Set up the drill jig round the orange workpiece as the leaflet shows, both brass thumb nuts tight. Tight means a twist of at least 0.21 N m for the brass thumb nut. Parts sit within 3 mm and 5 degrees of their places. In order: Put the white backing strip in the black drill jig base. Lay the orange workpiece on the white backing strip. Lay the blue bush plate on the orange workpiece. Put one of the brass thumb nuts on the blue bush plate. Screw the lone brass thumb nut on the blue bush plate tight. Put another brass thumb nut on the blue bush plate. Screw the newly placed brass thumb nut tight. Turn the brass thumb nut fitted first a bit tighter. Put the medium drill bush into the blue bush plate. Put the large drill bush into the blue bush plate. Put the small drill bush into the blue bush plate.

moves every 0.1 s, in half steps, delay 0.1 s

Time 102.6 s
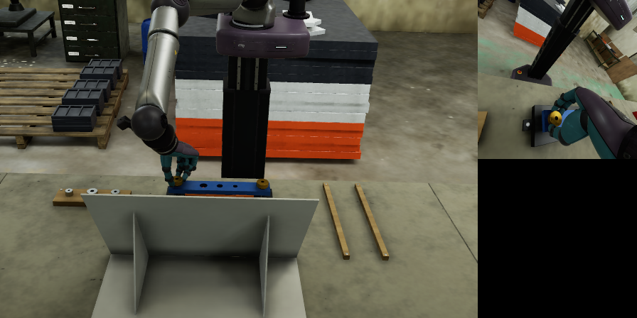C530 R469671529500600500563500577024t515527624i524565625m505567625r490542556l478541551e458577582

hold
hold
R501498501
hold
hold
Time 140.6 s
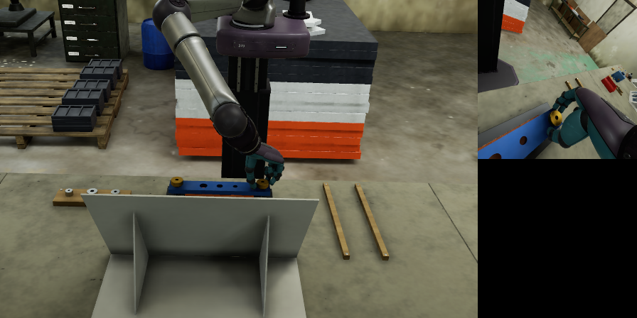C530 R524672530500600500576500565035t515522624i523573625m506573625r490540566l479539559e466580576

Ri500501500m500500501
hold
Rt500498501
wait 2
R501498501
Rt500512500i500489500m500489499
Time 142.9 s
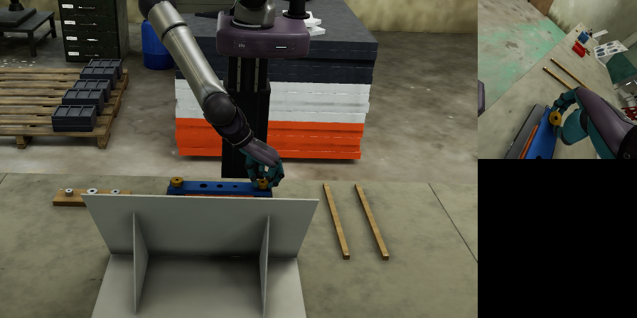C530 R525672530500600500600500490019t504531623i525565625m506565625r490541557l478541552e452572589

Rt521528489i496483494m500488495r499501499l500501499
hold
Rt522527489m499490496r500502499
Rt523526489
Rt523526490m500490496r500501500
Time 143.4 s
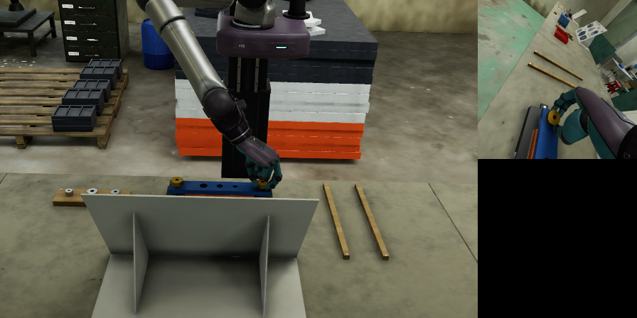C530 R524672529501600499596499473018t506532623i525566625m505563624r490543556l478542551e451569590

Rt514520493i497487496m500493497
Rt502508498i499495499m500497499
Rt496500499i500500499m500500499
Rt497498500i500502500m500502500
Rt498496500i500504500m500503500
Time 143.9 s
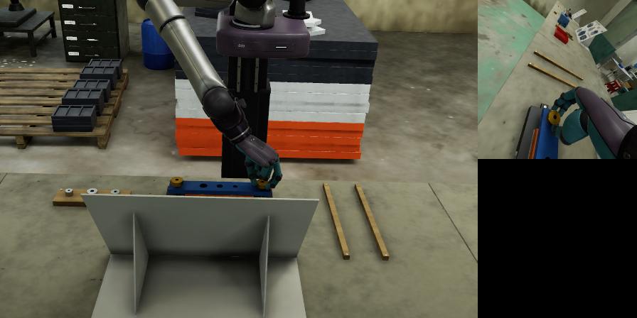C530 R524671529501600499596499473023t507529623i525569625m505566625r490543556l478542551e451569590

Rt504489501i499510500m501509500r500500503l500498503
Rt507489501i499507500m501510500r500498506l500499503
Rt507493501i499502500m502508500r500496505l501498505
Rt505499500m501501500r500498505l501499502
Rr500501503l500500502
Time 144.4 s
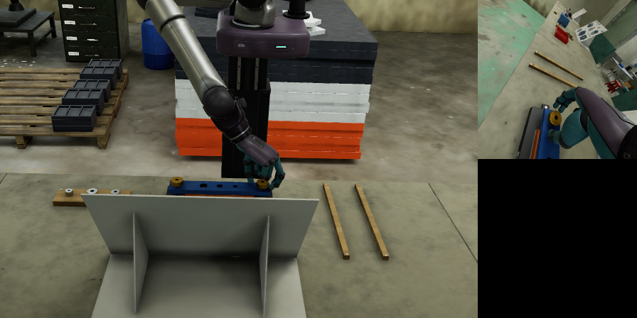C530 R524671530501600500596499473043t513518624i524576626m506577625r490540561l478540555e451569590

Rr500501503l501499503
Rr500500502
Rl501499503
Rr500499501
hold
Rr500500501
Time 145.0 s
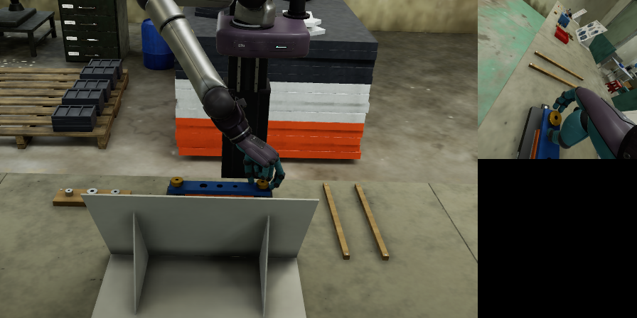C530 R524671530501600500596499473040t515519624i524575626m507575625r490540566l479539559e451569590

hold
R497488503500496500500
R493466501499488501500
R479452501499466501500
R458452499500436503500
R439466497501410501500t500498500i500502500m500502500
R429482498503394500500
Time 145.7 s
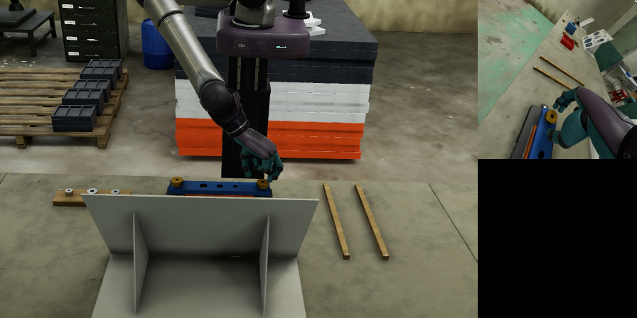C530 R520665530499600499600501495040t515519624i524575626m507575625r490540566l479539559e450570591

R426492498501386499500m500501500
R425498500501384499500
R424498498500382500500
R424498498501382501500
R424498498501384501500
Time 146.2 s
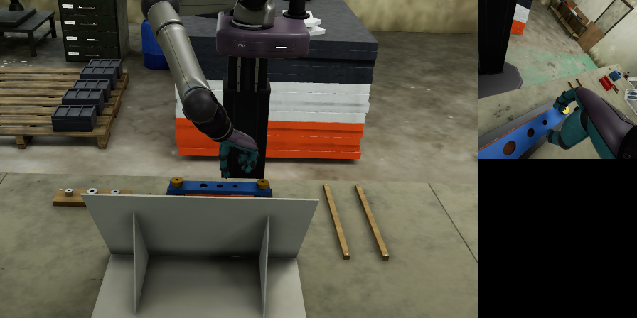C530 R504663529501600499572500569044t514518624i524577626m507576625r490540566l479539559e459576582

R426498498501384501500
R424498498501384501500
R425498497500382503500
R424498498501382504500
R425498497500382503500
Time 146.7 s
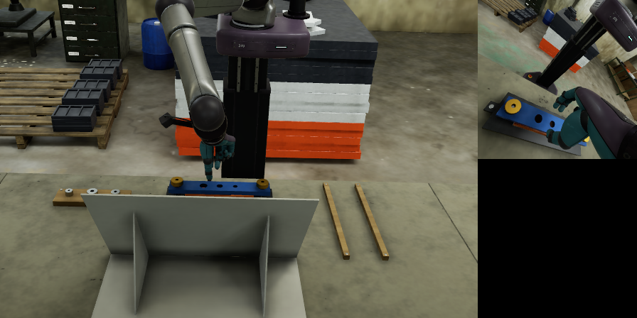C530 R489663528501600499498501600044t514518624i524577626m507576625r490540566l479539559e467573576

R424498498500384503500
R422498497500384503500
R421498498500384503500
R424498498500382503500
R424498498500382503500
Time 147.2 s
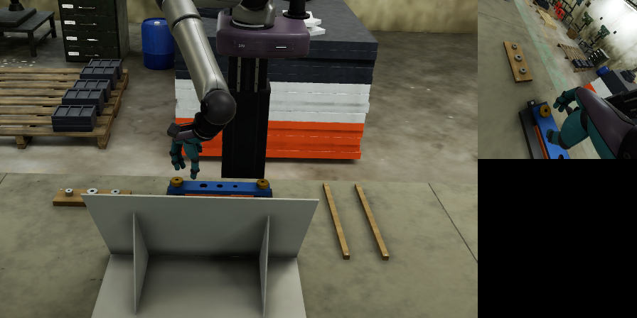C530 R473663527501600500425501566044t514518624i524577626m507576625r490540566l479539559e463563579

R425498500499384501500
R425498500500384500500
R425498500500384500500e443450574
R425498500499384501500e440456582
R425500500499384501500e440460591
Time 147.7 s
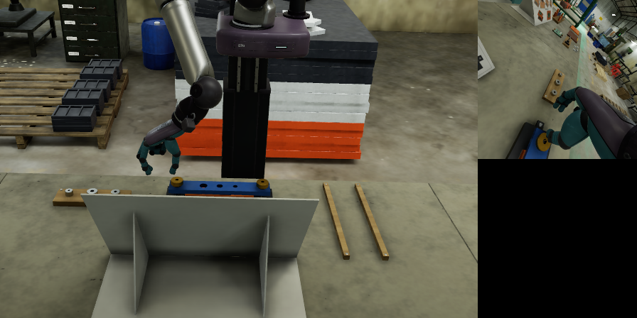C530 R457663527500600500401500488044t514518624i524577626m507576625r490540566l479539559e453551592

R425500500499384501500e444466592
R425500500500384500500e451474588
R426500501499384499500
R425502500499384499500
R426512498497386500500
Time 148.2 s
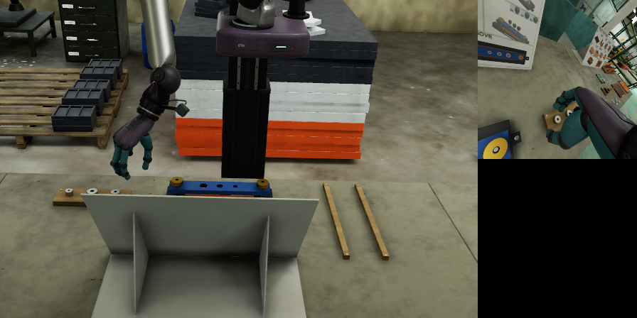C530 R441664526500600501442501419044t514518624i524577626m507576625r490540566l479539559e444545608

R429526498497394500500
R445542500497414500500
R466550502499446499500
R484544504499474499500
hold
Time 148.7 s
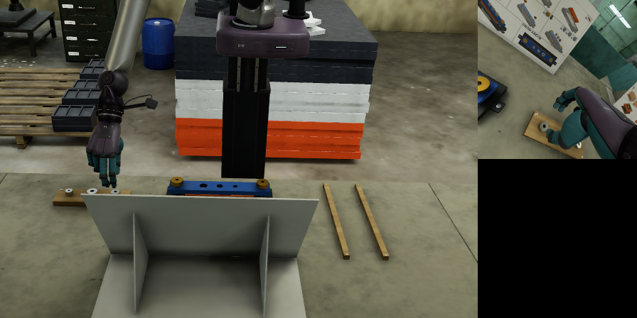C530 R429671526500600500500500400044t514518624i524577626m507576625r490540566l479539559e445550603

hold
hold
hold
R505516509t501502500i500498500m500499500
R508532517t501506499i500496499m500497499r500500499l500500499
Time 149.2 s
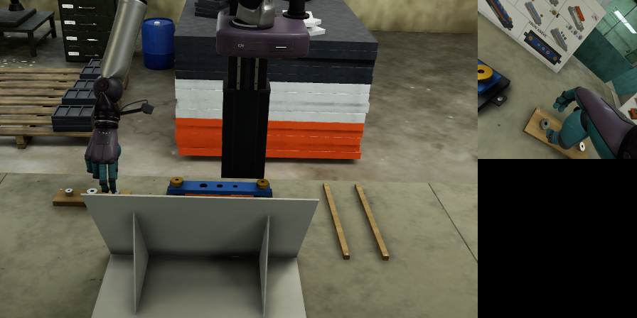C530 R429674526500600500502500400043t515518624i524576626m507576625r490540566l479539559e444552603

R509544519t501502500i500499500m500499500r500499500l500501500
R505542511t500506500i500497500m500497500r500500499l500500499
R503530506t500500501i500499500m500500501r500500501l500500501
Rt500505500i500496500m500497500r500501499l500500499
Rt500501500i500498500m500499500r500500501l500500501
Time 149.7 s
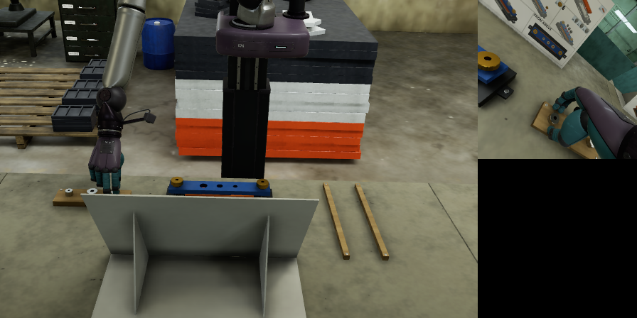C530 R430682528500600500502500400035t515523624i523572625m507573625r490540566l479539559e441559605

Rt500504500i500496500m500495500
Ri500495500m500495500
Rt500503500m500495500
Rt500503500i500495500m500495500
Rt500503500i500495500m500495500
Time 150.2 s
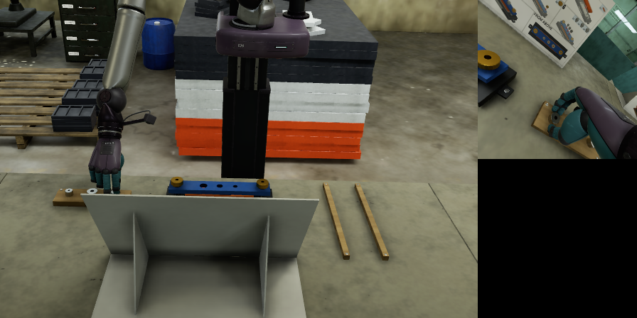C530 R430682528500600500502500400024t515527624i524566625m507567625r490540566l478539560e441559606

Rt500503500i500495500m500495500
Rt499503500i500495500m500495500
Rt499500500i500499500m500499500
Rt500505499i500498499m500498499r500500499l501500499
Rt501510497i499496498m499496498r500500497l501500497
Rt501513496i499494498m499494497
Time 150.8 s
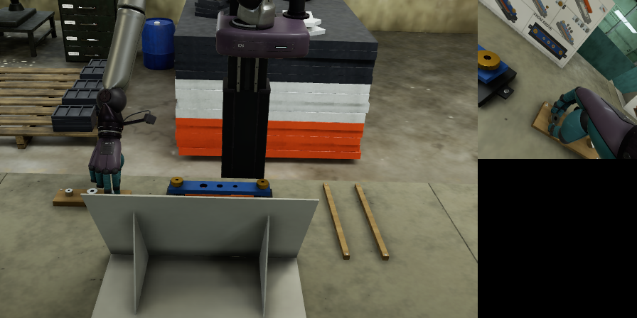C530 R430682528500600500502500400019t515529624i524563626m507563626r490540566l479539559e441559606

Ri499494498r500500497l501500497
Ri499493498m500494498r500500497l501500497
Rr500500497
Rr500500497l500500498
Rr500500497l500500498
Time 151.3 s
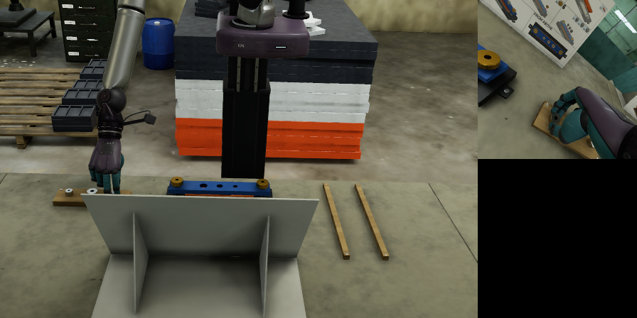C530 R430682528500600500502500400017t515531624i524562625m506562625r490540561l480539555e441559606

hold
Rt502511497r500501497l500501498
R503498503
hold
hold
R503482503r499501499l500501499
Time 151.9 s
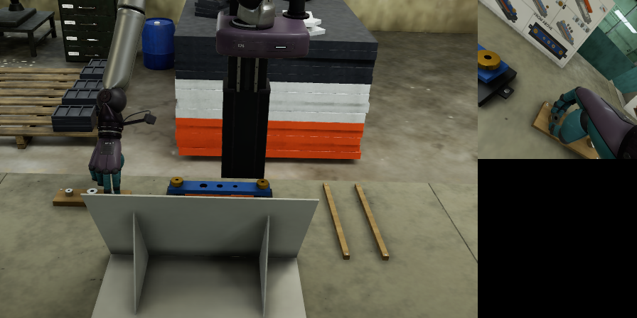C530 R430682528500600500502500400017t515530624i524562625m506562625r491541557l479540552e441559606

R503464503
R503438503
R508420503r500502499l500501500
R534408501
R568408502
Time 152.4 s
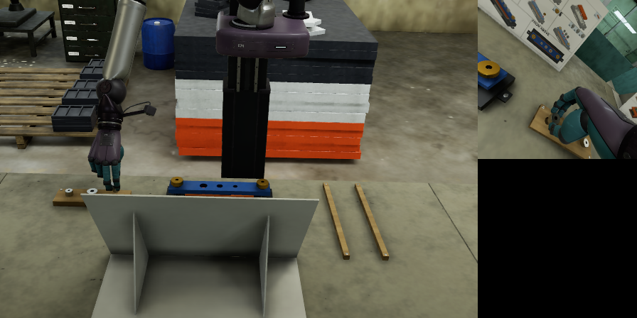C530 R430672528500600500502500400017t515530624i524562625m506562625r490542556l478542551e444548607

R605434502
R630462506
R644486506
R647494506e477524522
R648498505e474540514
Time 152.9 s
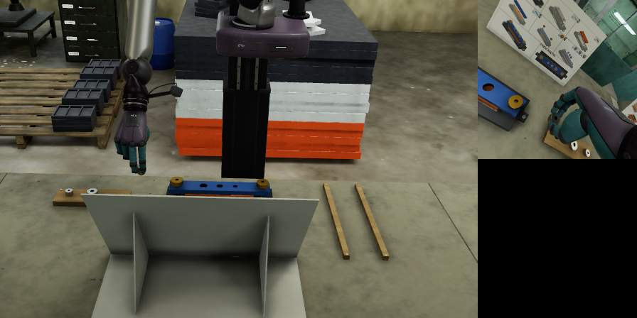C530 R453662528500600500502500400017t515530624i524562625m506562625r490543556l478542551e444541611

R650498506e479550501
R651498505e489550483
R648498505e499552467
R639504503e505552459
R620514504e509556455
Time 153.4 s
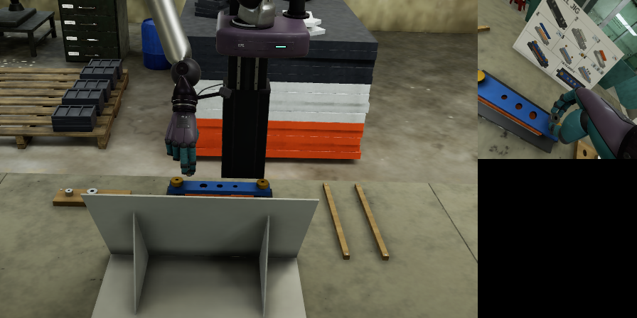C530 R484662529500600500502500400017t515530624i524562625m506562625r490543556l478542551e442551608

R585528505e508558462
R549536503e502554473
R520530503
hold
hold
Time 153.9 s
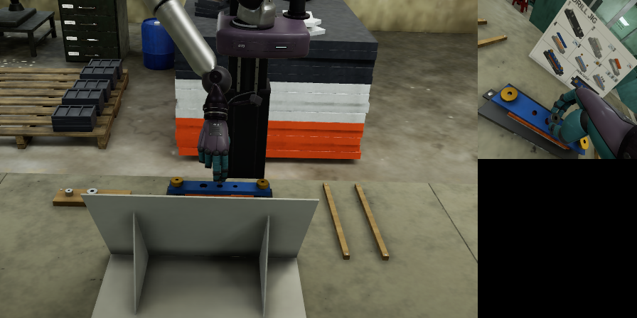C530 R498667529500600500502500400017t515530624i524562625m506562625r490543556l478542551e442561603

hold
hold
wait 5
R499502501
R499504501
R499506501
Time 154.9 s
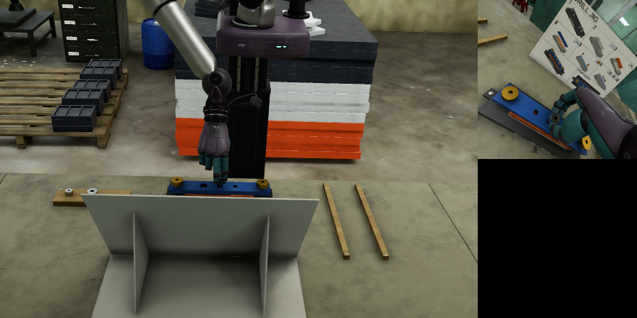C530 R497668529500600500502500400017t515530624i524562625m506562625r490543556l478542551e442561603

R500506503
R500506503
R501506501
R501506501
R501506501
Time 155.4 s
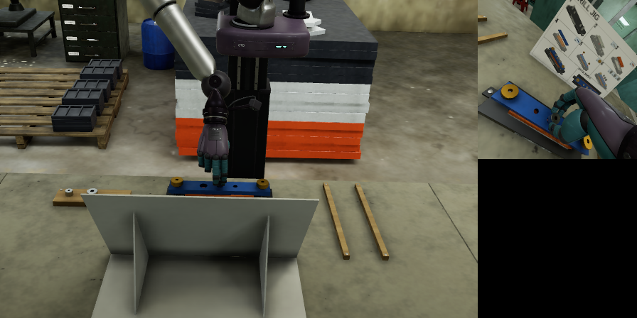C530 R497670529500600500502500400017t515530624i524562625m506562625r490543556l478542551e442563602

hold
hold
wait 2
R501504501
R501510501t501508498i499494498m500495498
R501510501t500503499i500498499m500498499
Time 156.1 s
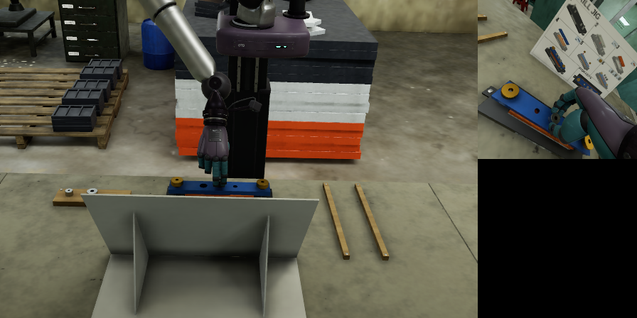C530 R497671529500600500502500400017t515530624i524562625m506562625r490543556l478542551e442564602

Rt500499500i500501500m500501500
Rt500497500i500504500m500504500
R500500503t500496500i500506500m500506500
Rt500493500i500508500m500508500r500498504l501498502
Rt500496500i500505500r500499504l500499502
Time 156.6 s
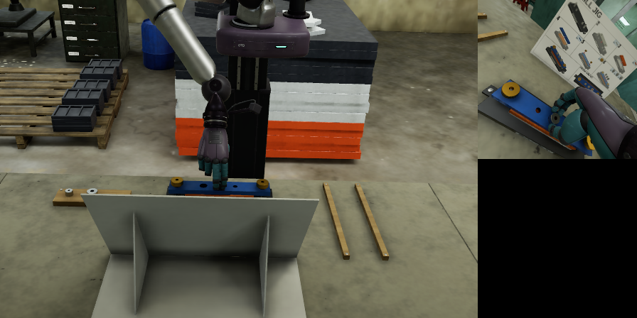C530 R497672529500600500502500400025t515526624i524567625m506567625r490543556l478542551e442565602

Rm500503500r500498507l501498505
Rl500499503
Rr500500504
Rr500500502l500499503
Rr500500502l501499503
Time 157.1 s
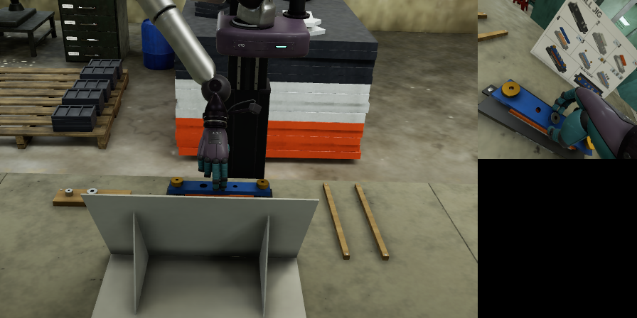C530 R497672529500600500502500400033t515523624i524570625m506571625r490541564l478539556e442565602

hold
Rr500500502l500500502
hold
R499486501
R494466503e501468507
R470450501t500494500i500506500m500505500e498444521
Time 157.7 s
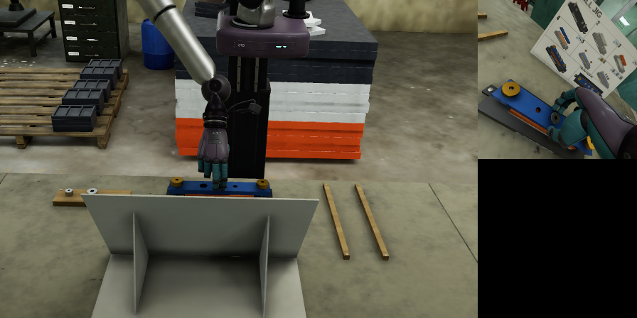C530 R497671529500600500502500400033t515523624i524570625m506571625r490541566l478539560e442563603

R434448500e495432535
R394460499e493428545
R367476500m500502500e495438544
R354490498e499444537
R349496498e508448520
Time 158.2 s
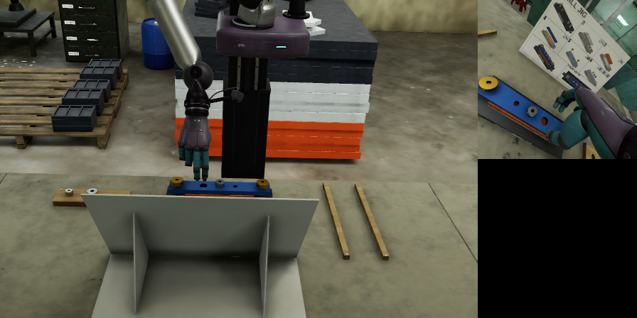C530 R480663529500600500502500400044t515517624i524576625m506576625r490541566l478539560e441550611

R347498497e517452503
R349498498
R349498498
R347496499
R347496499
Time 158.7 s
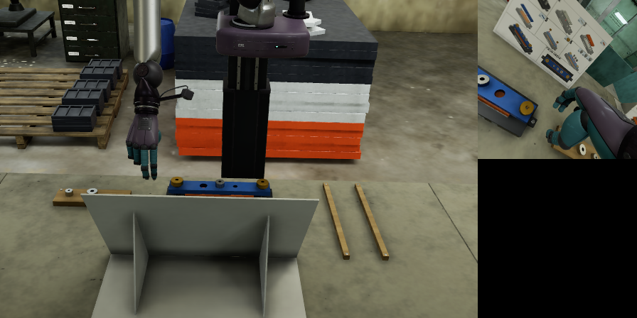C530 R448664528500600500502500400044t515517624i524576625m506576625r490541566l478539560e445541608

R349496501e518510464
R361510500
R383530499
R417548500
R452556502
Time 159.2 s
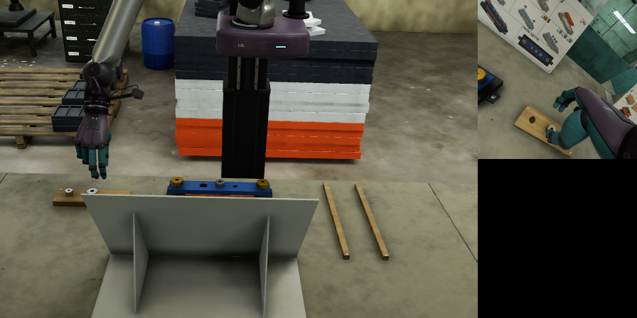C530 R419666527501600500502500400044t515517624i524576625m506576625r490541566l478539560e446549602

R480546502
hold
R501510501
hold
hold
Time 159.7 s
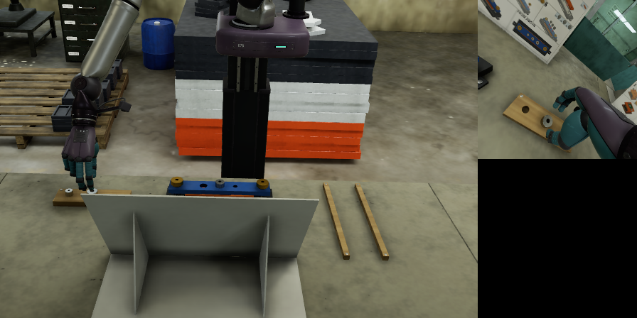C530 R414674527500600500502500400044t515517624i524576625m506576625r490541566l478539560e444555602

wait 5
R503498503
hold
hold
hold
R503514503t500503500i499499500m500499500
R503530503t501507500i499497500m500497499r500500498l501501499
R503542503t500502500i500499500m500499500r500499500l501500500
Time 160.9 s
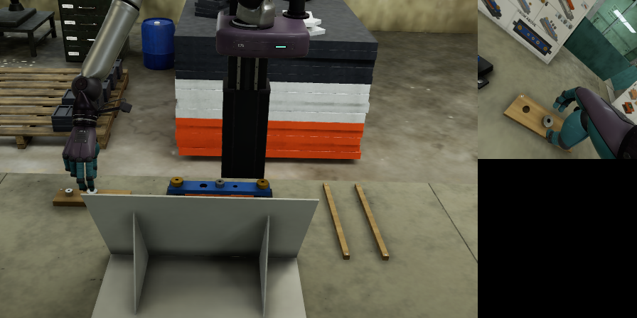C530 R415675528500600500502500400043t515518624i524576625m506576625r490541566l478539560e444557602

R503540503t500506500i500497500m500497500r500500498l500500499
R503526503t500498500i500500501m500500501r500500501l500500501
hold
R501502501i500501500m500501500
Rt500505501i500493500m500494500
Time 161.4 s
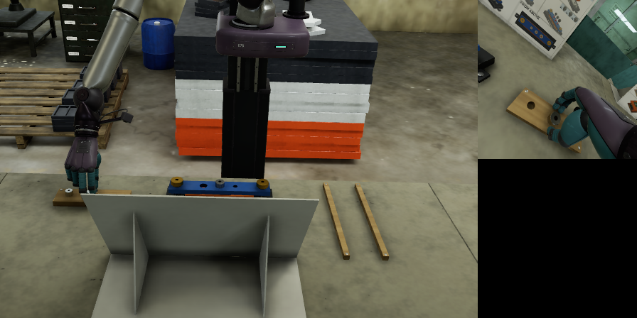C530 R415681528500600500502500400039t515521624i523574626m506574626r490540566l479539560e443562602

Rt500511501i500487500m500488500
Rt500511500
Rt500505499i500497499m500497499r500500499l500500499
Rt500509497i499497498m500497498r500500497l500500497
Rt501513496i499495498m500495497l501500497
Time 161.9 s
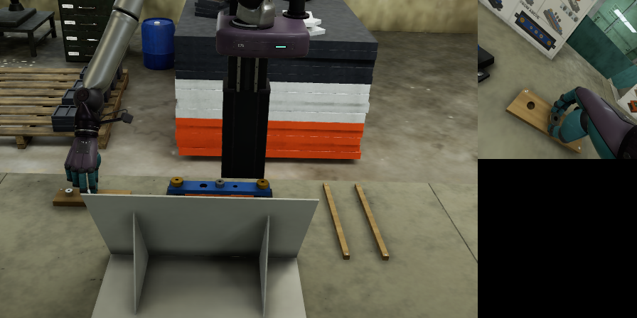C530 R415681528500600500502500400023t515527625i524565626m506566626r490541566l479539560e443562602

Rr500500497
Ri499493498m500493498r500500497l501501497
hold
Rr500500497
Rr500500497l500500498
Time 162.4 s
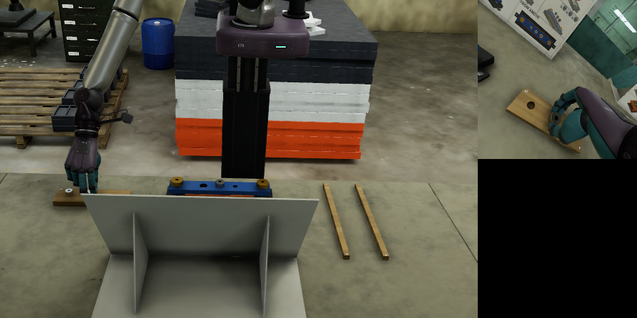C530 R415681528500600500502500400021t515529624i523564625m506565625r490541561l479540555e443562602

hold
Rt501512497r500501497l500500498
R500490503
R500474503
R503448503r499501498l500501499
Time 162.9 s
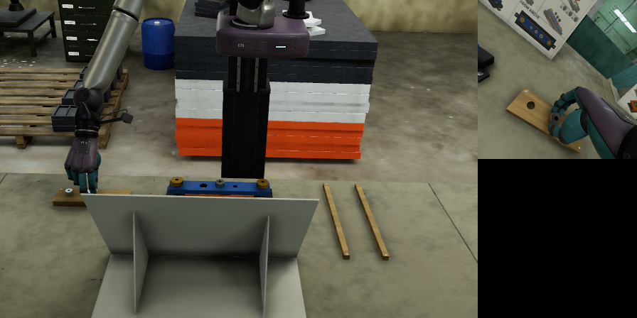C530 R415681528500600500502500400021t515529624i523564625m506565625r491541557l479540552e443561602

R504424502
R525410503
R558408503
R599424505
R629454504
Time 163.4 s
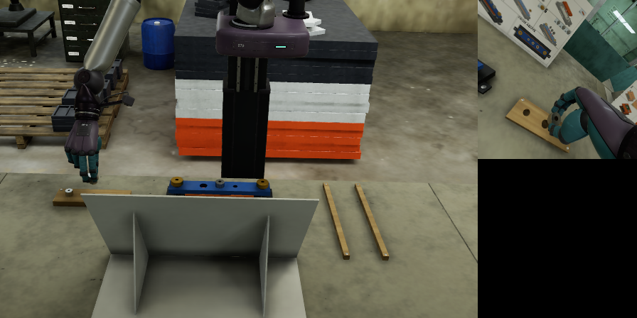C530 R420666528500600500502500400021t515529624i523564625m506565625r490542556l478541552e446544604

R647478506
R654494505
R657496505
R657498505e474522528
R658498506e471538522
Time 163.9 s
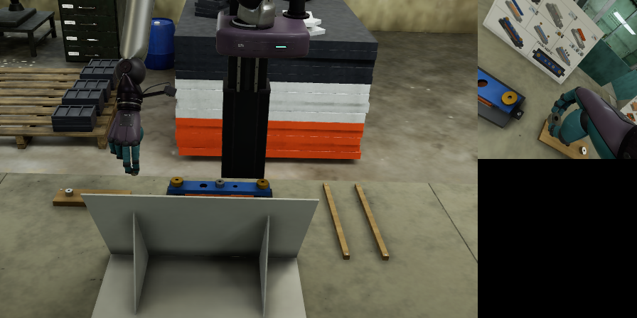C530 R450662528500600500502500400021t515529624i523564625m506565625r490542556l478541552e444541611

R655498506e474550511
R650500506e480556497
R643504505e489558480
R614516504e494560473
R575530503i500495499r500501500l500501499e495560474
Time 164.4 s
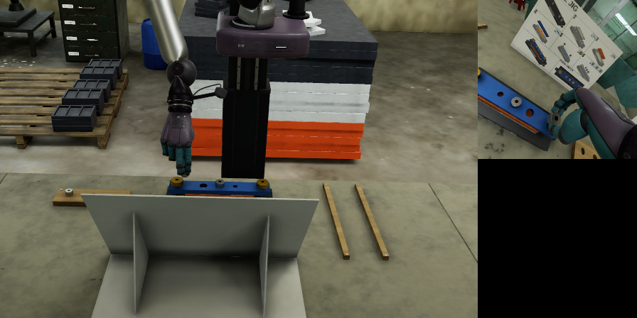C530 R481662529500600500502500400021t515529624i523564625m506565625r490542556l478541552e441552610

R537532504e495550486
R513524502
R504510502
hold
hold
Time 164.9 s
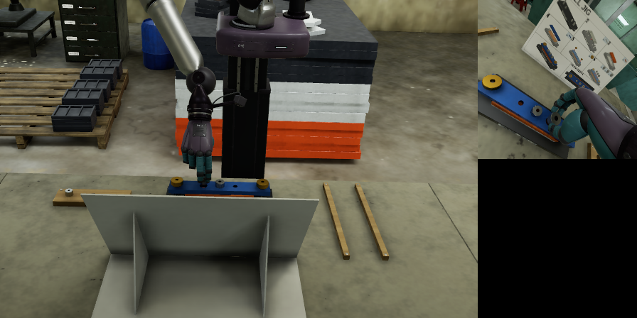C530 R487668529500600500502500400021t515529624i524564625m506565625r490543556l478542551e440558608

R500502503
R499504501
R499506501
R500506503
R500506503
R500506503
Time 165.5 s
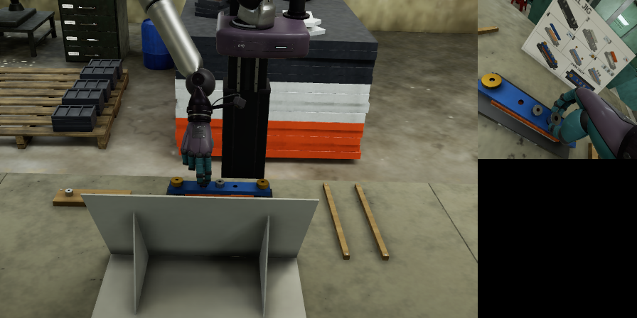C530 R487669529500600500502500400021t515529624i524564625m506565625r490543556l478542551e440560608

R501506501
R503506503
hold
hold
hold
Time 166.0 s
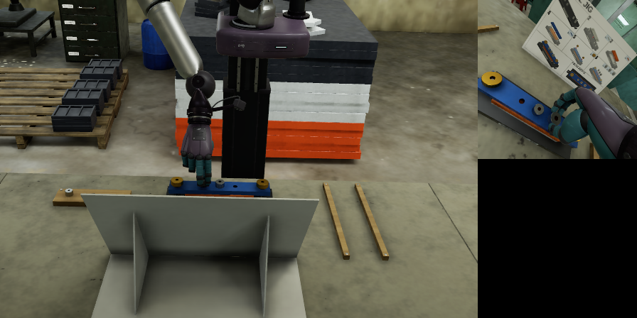C530 R487670529500600500502500400021t515529624i524564625m506565625r490543556l478542551e439561608

hold
R501504501
R501510501t501509498i499496499m500495498
R501512501t500503499i500499499m500498499
Rt500499500i500501500m500501500
Rt500497500i500503500m500503500
